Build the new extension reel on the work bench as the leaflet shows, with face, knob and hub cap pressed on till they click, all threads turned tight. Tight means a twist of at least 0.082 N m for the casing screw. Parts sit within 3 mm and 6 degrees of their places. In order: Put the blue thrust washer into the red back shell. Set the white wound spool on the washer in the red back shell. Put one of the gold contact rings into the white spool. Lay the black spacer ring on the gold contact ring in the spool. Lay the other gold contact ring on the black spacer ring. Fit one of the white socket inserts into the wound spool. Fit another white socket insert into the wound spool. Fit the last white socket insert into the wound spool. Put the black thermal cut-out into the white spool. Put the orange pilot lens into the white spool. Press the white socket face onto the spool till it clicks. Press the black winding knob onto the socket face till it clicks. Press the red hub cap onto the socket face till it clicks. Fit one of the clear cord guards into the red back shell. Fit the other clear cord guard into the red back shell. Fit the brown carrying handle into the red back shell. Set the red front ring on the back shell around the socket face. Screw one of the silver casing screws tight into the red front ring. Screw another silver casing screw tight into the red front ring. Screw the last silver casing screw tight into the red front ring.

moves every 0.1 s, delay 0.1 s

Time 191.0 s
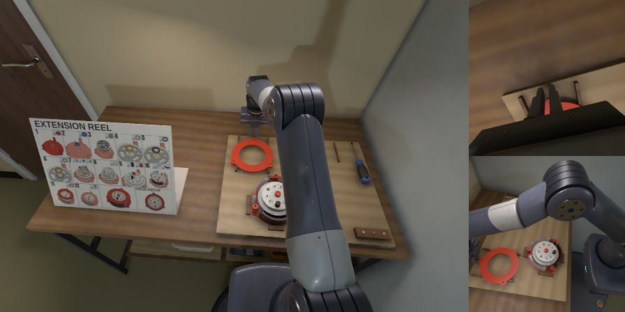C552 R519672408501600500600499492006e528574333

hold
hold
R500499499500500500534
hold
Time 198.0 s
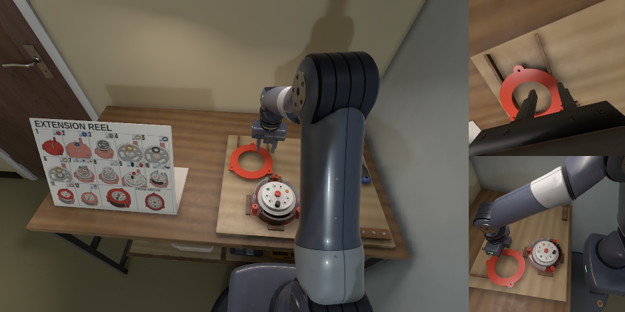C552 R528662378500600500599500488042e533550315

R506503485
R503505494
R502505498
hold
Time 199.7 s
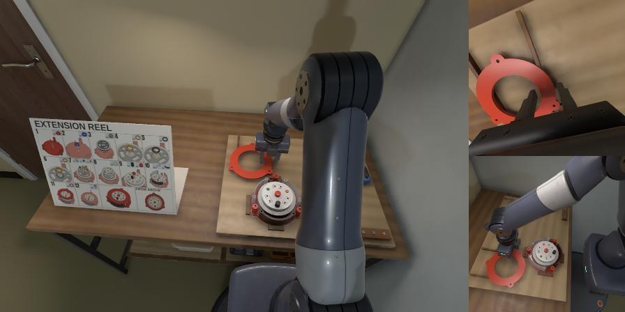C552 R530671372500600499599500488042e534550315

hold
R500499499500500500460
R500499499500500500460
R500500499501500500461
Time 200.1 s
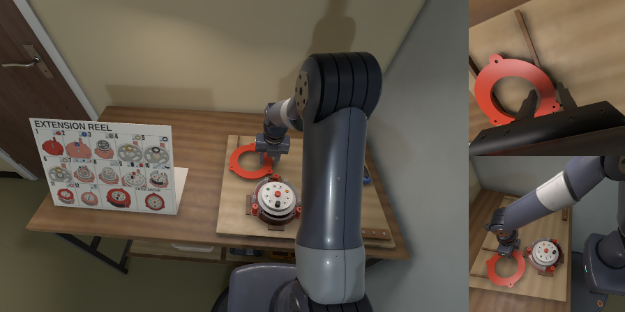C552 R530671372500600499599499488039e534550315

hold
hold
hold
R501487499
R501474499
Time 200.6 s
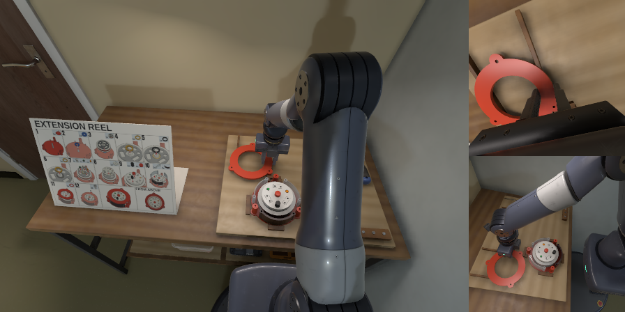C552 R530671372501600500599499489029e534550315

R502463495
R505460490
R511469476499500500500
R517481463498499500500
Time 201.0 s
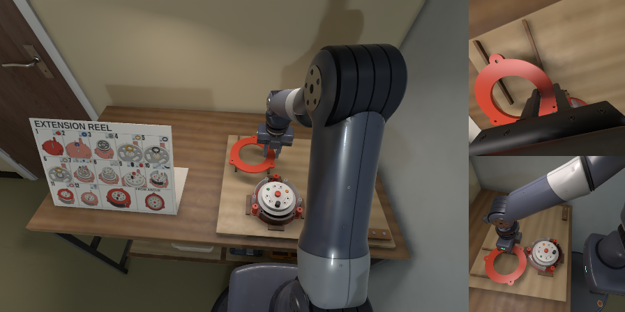C552 R531657370501600500599499489029e535543306

R520489456499499499500
R521494455499499498500
R521497454
R521497455499498499500
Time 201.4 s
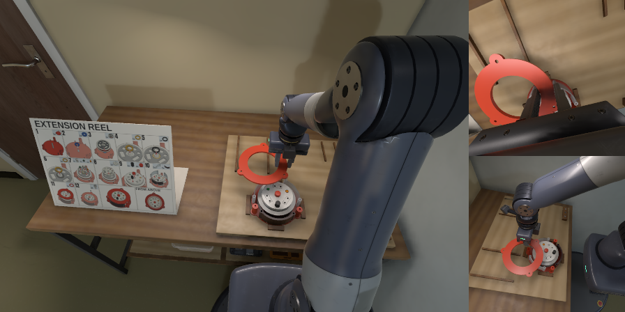C552 R539652353502600499599498490029e538535292

R519499458499498499500
R517502463499499499500
R511510476
R505516489
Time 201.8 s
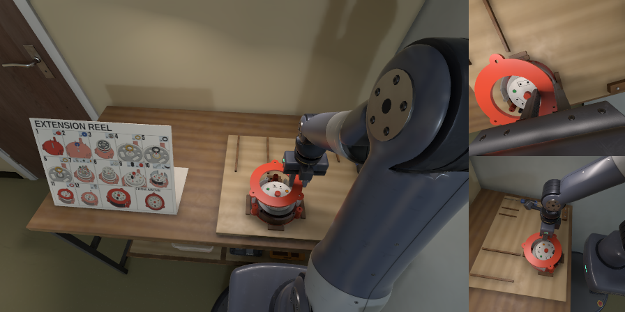C552 R547651335503600498600497492029e541530279

R502514497
R501508499
R500503500
hold
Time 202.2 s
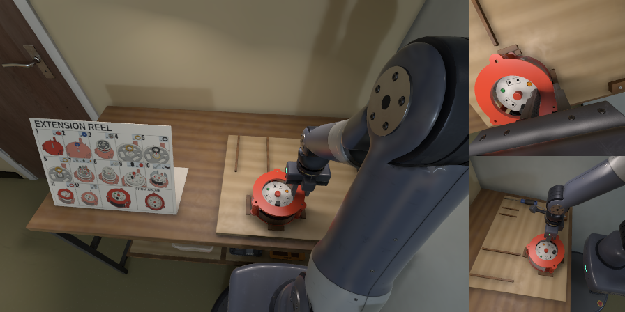C552 R549657332504600498600496492029e541531282

hold
hold
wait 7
R500501500
hold
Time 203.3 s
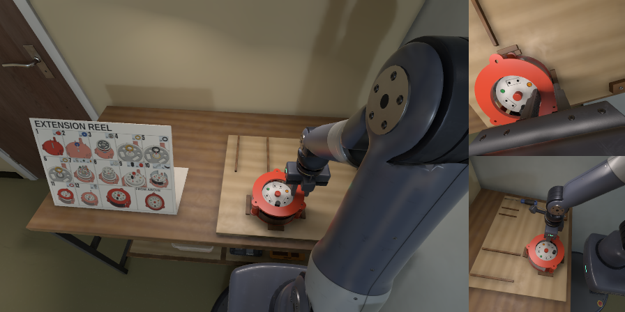C552 R549657332504600498600496492029e541531283

hold
hold
R501500500499500499500
R501501500498499498500
R500502500498500498500
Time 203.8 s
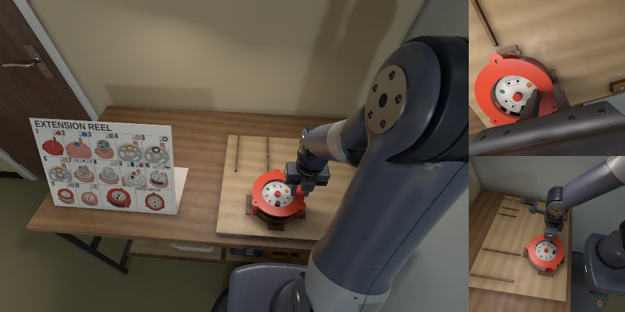C552 R549658332504600497600496492029e541531283

R500502499
R500504499500500500500
R500506499
R501506499
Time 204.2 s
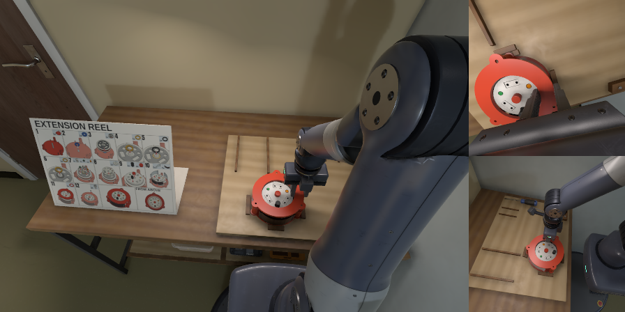C552 R549659332506600495600493493029e541532285

R501504500
R500502500
R500501500
hold
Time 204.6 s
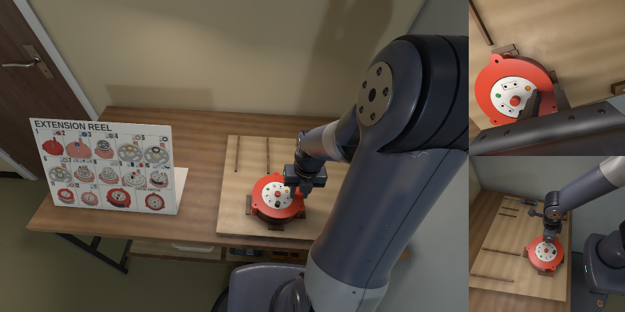C552 R549661332506600495600494493029e541533287

hold
hold
R501501499500500499510
R501501499500500499505
hold
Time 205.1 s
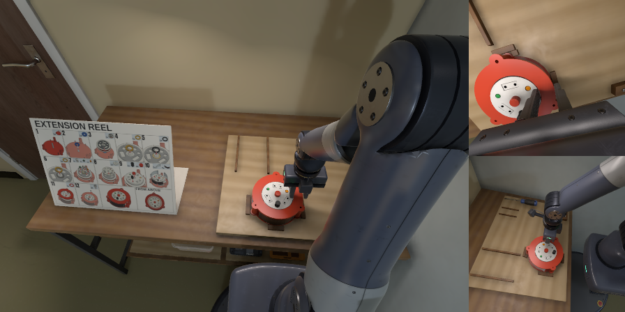C552 R549661332506600496600494493036e541533287

hold
hold
hold
R502495498500497500500
R506490496500494501483
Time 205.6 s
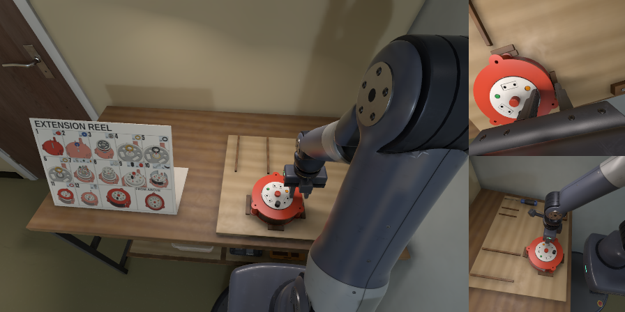C552 R549661332506600496599493492034e541533287

R516492491500486501500
R527497486501478501500
R534499483501473501500
R536499481500470501500
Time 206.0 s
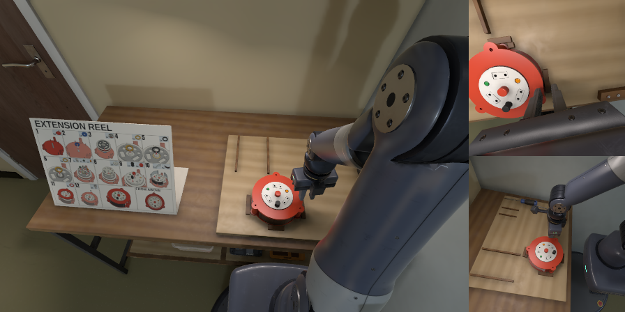C552 R556658328505600498599495513017e544531282

R537500480500468501500
R537500480500467501500
R537500479500467501500
R537499480500468501500
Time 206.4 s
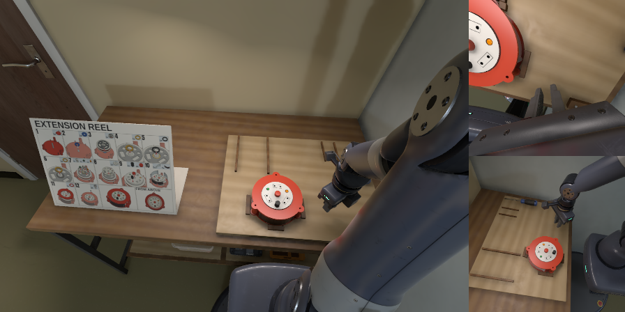C552 R571658320503600500582498557017e549530277

R538499480500468500500
R536500480499469500500
R532502482499472501500
R526504486499477500500
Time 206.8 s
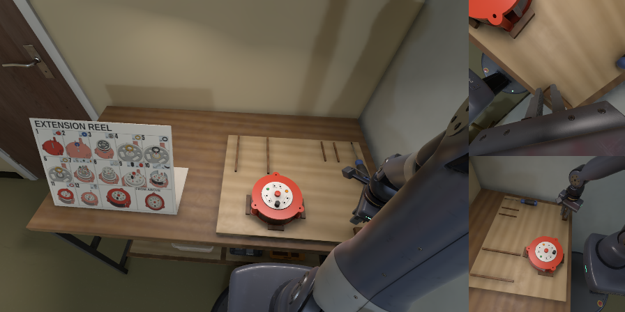C552 R587658311500600501547499588017e555530274

R517510491499485500500
R508516495499493500500
R503514499
R500507500500499499500
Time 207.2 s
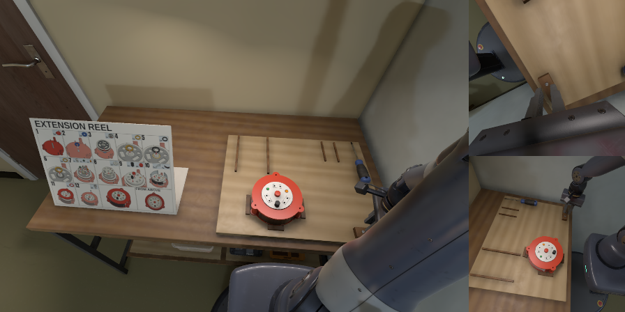C552 R595663307499600500525500597017e562532276

R500503500
hold
hold
hold
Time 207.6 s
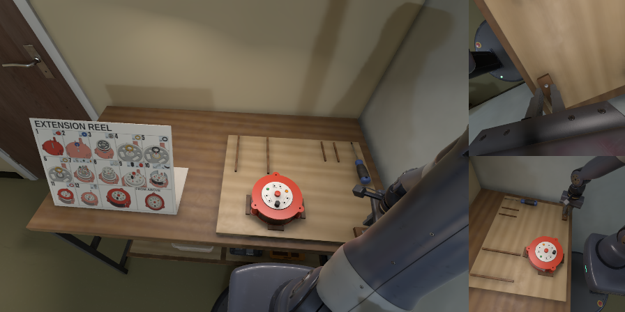C552 R595665307500600500524500597017e564533278

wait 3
R499506500
R498513500
R499514500
R500510500
R500507499
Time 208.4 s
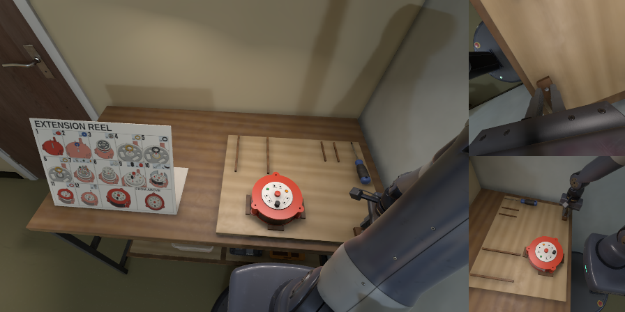C552 R595669307499600500524500597017e567535281

R500504499
R500502500
R500501500500500500483
hold
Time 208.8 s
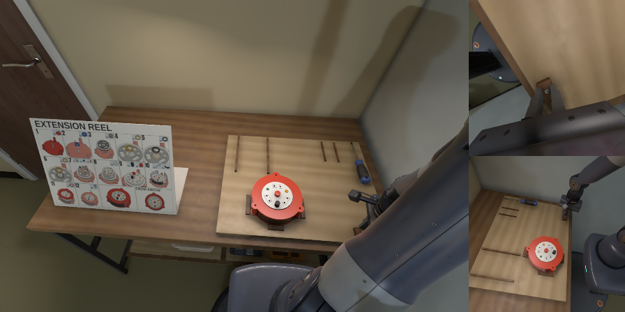C552 R595671307500600500524500597017e568536282

hold
hold
hold
hold
R500489500
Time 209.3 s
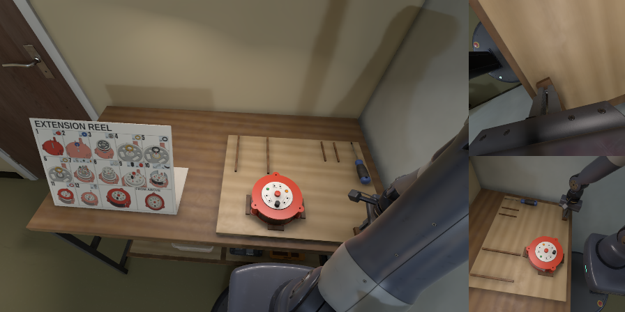C552 R595671307500600500524500597007e568536282

R499476501
R494468502500495500500
R486467504500489500500
R476477507500482500500
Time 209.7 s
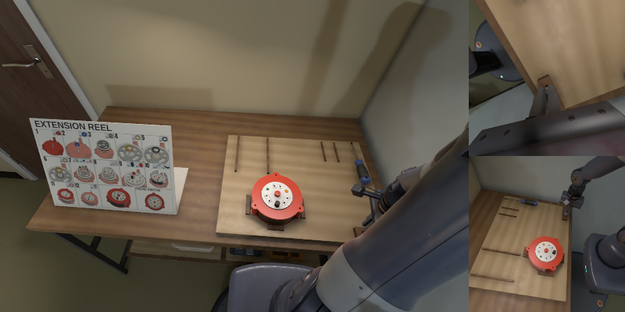C552 R594662307500600500521500598007e561532276

R468489510500475500500
R463497512500471501500
R461499513500469501500
R460499513500468500500
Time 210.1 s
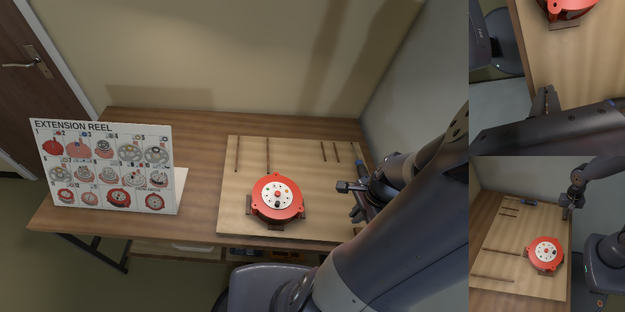C552 R581656312500600500487500599007e551529272

R460499513500469500500
R460499513500469501500
R461499513500469501500
R463499512500471501500
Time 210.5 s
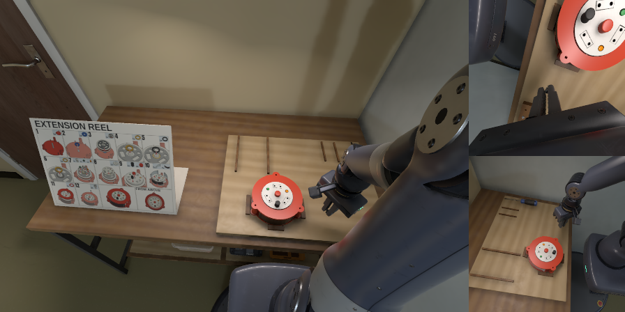C552 R564655317500600499443501582007e545528272

R468499510500475501500
R478502507501482501500
R487506505501489501500
R494507502500495501500
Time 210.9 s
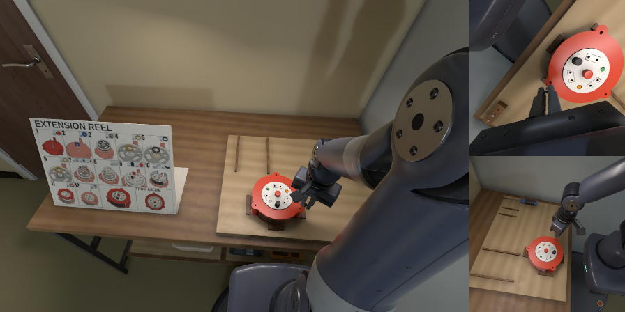C552 R550655322500600499417501555007e542528273

R498506501
hold
hold
hold
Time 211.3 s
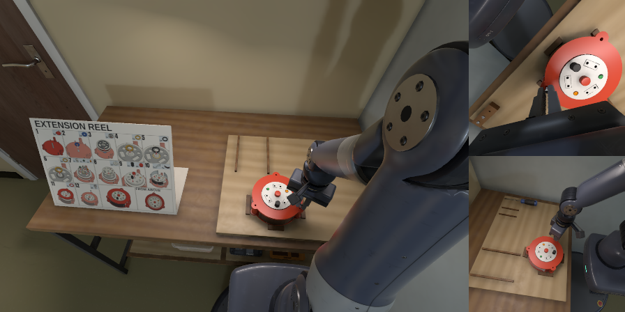C552 R548658322499600499414500551007e542529276

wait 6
R501501499
R501502499
hold
R501501500
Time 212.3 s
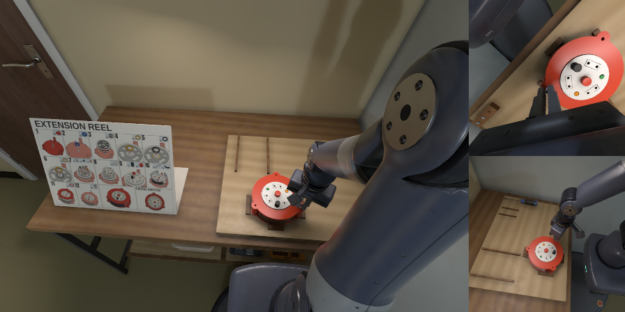C552 R549659322499600499414500551007e542529276

R501503500
R500504500
hold
hold
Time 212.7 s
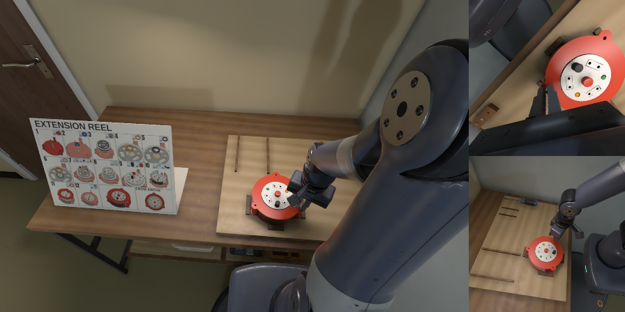C552 R549660322499600499414500551007e542529278

R501500499
hold
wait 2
R500502500
R500503500500504500500
